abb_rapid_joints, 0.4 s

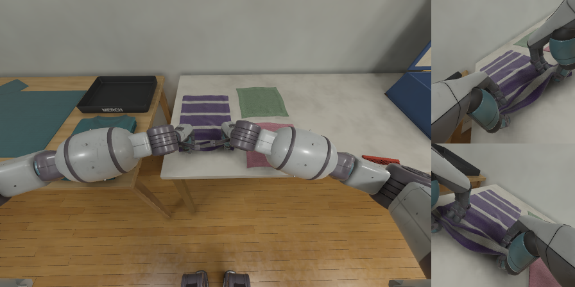R joints 68 41 -70 121 19 -78 71, 623 -49 22, 5 6 -100, 100 8 5, 17, tips 22 41 152, 30 76 154, 6 80 154. L joints 73 52 -77 125 21 -72 76, 608 119 24, 6 -6 -100, -100 6 -6, 25, tips 21 -35 153, 29 -81 155, 6 -80 155. Torso joints 473. Base. Head 0 54. Camera 192 0 624, 58 0 -81, 0 -100 0
T_ROB_R: MoveAbsJ [67.5,41.3,-69.9,121.4,18.7,-78.4,70.5], vmax, fine, tool0;
T_ROB_R: g_MoveTo 16.7;
T_ROB_R: Set_thumb [21.6,41.0,152.4];
T_ROB_R: Set_index [29.6,76.1,153.8];
T_ROB_R: Set_middle [6.0,80.2,153.9];
T_ROB_L: MoveAbsJ [72.8,52.0,-77.1,125.5,20.6,-71.7,75.7], vmax, fine, tool0;
T_ROB_L: g_MoveTo 25.1;
T_ROB_L: Set_thumb [21.1,-35.3,153.3];
T_ROB_L: Set_index [29.2,-81.3,154.8];
T_ROB_L: Set_middle [5.8,-80.5,154.8];
Set_torso [473.4];
Set_base [0.0,0.0,0.0];
Set_head [0.0,54.4];

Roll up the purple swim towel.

T_ROB_R: MoveAbsJ [67.2,41.3,-70.0,121.9,18.4,-78.8,70.8], vmax, fine, tool0;
T_ROB_R: g_MoveTo 16.5;
T_ROB_R: Set_thumb [21.6,42.4,152.8];
T_ROB_R: Set_index [29.6,74.8,154.2];
T_ROB_R: Set_middle [6.0,78.7,154.0];
T_ROB_L: MoveAbsJ [72.7,52.0,-77.1,125.5,20.6,-71.7,75.7], vmax, fine, tool0;
T_ROB_L: g_MoveTo 4.6;
T_ROB_L: Set_thumb [22.4,-49.1,150.2];
T_ROB_L: Set_index [29.3,-72.3,152.6];
T_ROB_L: Set_middle [5.8,-75.5,153.2];
Set_head [0.0,54.6];
